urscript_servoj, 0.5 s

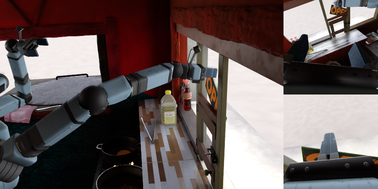R joints -45 142 30 50 58 -41 -103, 819 -708 1622, 70 -70 -14, -70 -71 0, 0. L joints 90 23 -23 114 -103 75 3, 447 98 1743, 47 -88 -7, -82 -41 -40, 94. Torso joints 477. Camera -190 -1251 1903, 68 67 -31, 68 -73 -6
servoj([-0.7939, 2.4765, 0.5190, 0.8804, 1.0199, -0.7109, -1.7975]) # right
rq_move(255) # right
servoj([1.5682, 0.3948, -0.4034, 1.9824, -1.7986, 1.3064, 0.0457]) # left
rq_move(0) # left
set_torso([0.477])

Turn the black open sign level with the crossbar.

servoj([-0.8901, 2.5349, 0.5638, 0.8031, 1.1586, -0.7447, -1.8801]) # right
servoj([1.5698, 0.3934, -0.4050, 1.9810, -1.7997, 1.3065, 0.0461]) # left
